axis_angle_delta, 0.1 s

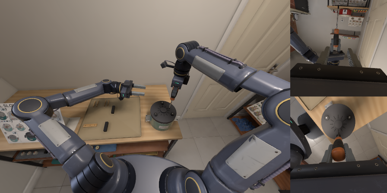R 455 -113 1210, 0 -1 -100, 95 -32 0, 28. L 468 67 1189, 0 -100 -5, 100 0 0, 48. Base. Camera 52 9 1593, 67 7 -74, 11 -99 0

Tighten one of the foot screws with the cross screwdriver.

right position: -0.5 -1.0 -0.1; rotation: 0.00 0.00 1.00 23.5; gripper: 1.9
left position: 0.0 0.0 0.0; rotation: -0.44 -0.56 0.70 0.1
base: 0.0 0.0 0.0
